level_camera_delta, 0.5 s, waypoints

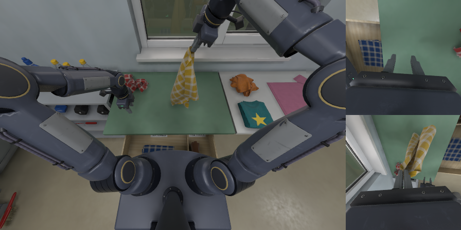R 87 275 477, -28 91 32, -2 33 -95, 2. L -249 570 373, 0 100 0, 0 0 100, 40. Base. Head 0 60. Camera 1481, 0 87 50, 100 0 0

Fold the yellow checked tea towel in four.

R490476492502498502498 L500500500 B500500500
